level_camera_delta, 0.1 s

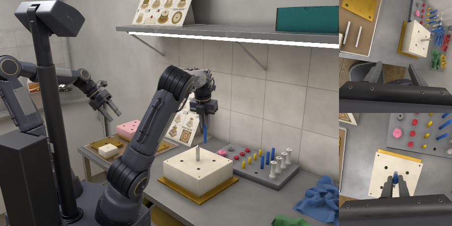R 139 494 1237, 9 98 15, 87 0 -48, 12. L -267 463 1306, 60 79 -9, 65 -55 -53, 64. Base. Camera 749, -1 33 94, 100 3 0

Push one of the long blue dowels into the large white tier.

R450501492500500500488 B500500500
